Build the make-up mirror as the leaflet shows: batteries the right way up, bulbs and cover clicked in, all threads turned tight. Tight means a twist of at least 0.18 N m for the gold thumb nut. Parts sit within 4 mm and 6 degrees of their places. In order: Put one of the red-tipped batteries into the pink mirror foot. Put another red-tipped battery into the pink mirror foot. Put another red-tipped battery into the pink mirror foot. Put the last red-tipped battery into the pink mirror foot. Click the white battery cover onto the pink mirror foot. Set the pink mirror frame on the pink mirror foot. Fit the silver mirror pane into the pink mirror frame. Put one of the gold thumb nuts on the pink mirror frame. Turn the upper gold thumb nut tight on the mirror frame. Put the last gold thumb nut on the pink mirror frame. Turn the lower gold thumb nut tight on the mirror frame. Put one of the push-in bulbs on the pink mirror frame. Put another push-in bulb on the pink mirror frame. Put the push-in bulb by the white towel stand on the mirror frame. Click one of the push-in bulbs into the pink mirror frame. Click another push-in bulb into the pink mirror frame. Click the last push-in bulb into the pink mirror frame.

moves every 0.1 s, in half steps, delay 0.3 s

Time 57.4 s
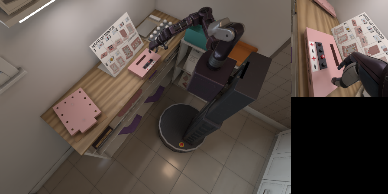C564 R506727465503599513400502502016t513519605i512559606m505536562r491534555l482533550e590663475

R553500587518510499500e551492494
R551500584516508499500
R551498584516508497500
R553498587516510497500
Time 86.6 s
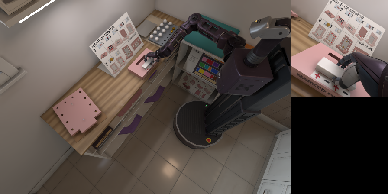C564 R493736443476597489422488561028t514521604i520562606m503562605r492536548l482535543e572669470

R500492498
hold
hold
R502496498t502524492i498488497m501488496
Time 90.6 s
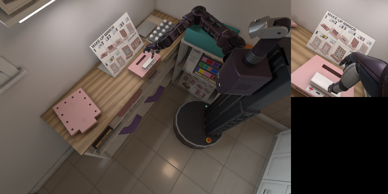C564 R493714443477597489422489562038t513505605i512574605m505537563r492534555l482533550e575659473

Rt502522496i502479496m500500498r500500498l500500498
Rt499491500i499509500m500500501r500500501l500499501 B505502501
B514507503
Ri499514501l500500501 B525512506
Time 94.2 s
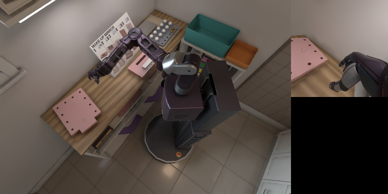C564 R398713387479597486414489550033t512508604i513570605m505537562r492534555l482533550e475659428

B510505503
B510505503
B509504502
B508504502
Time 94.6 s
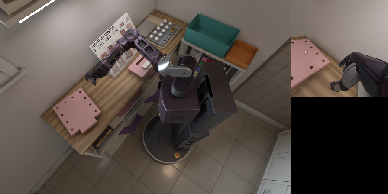C564 R394713384479597486414489550033t512508604i513570605m505537562r492534555l482533550e470659426

B508504502
B508504502
B507503501
B506503501
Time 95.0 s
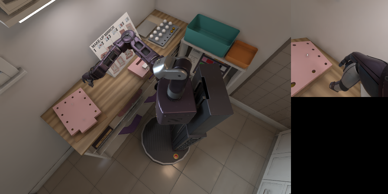C564 R389713381479597486414489549033t512508604i513570605m505537562r492534555l482533550e466659423

B506503501
B505503501
B504502501
B503501501
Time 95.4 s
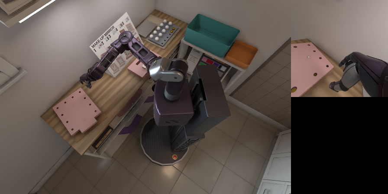C564 R386713379479597485413489549033t512508604i513570605m505537562r492534555l482533550e463659421

B502501501
hold
hold
hold
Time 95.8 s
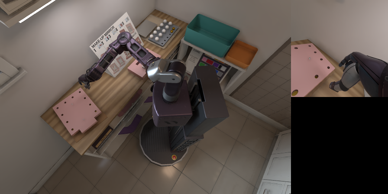C564 R385713378479597485413489549033t512508604i513570605m505537562r492534555l482533550e461659420

B501500500
hold
B502501500
hold
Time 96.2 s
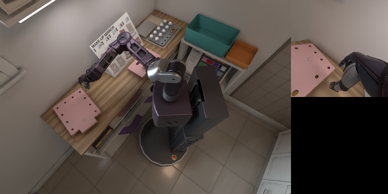C564 R385713378479597485413489549033t512508604i513570605m505537562r492534555l482533550e461659420

B502501501
B502501501
B503501501
B503501500
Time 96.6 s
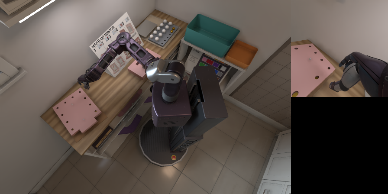C564 R384713377479597485413489548033t512508604i513570605m505537562r492534555l482533550e460659420

B503502500
B503502501
B503502501
B504502501
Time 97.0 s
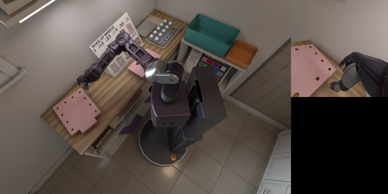C564 R383713377479597485413489548033t512508604i513570605m505537562r492534555l482533550e459659419

B504502501
B504502501
B504502501
B505502501
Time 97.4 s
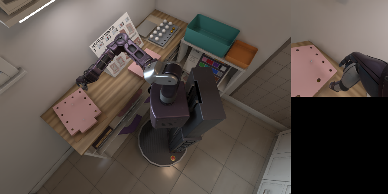C564 R381713375479597485413489548033t512508604i513570605m505537562r492534555l482533550e457659418

B505502501
B505502501
B505502501
B505502501
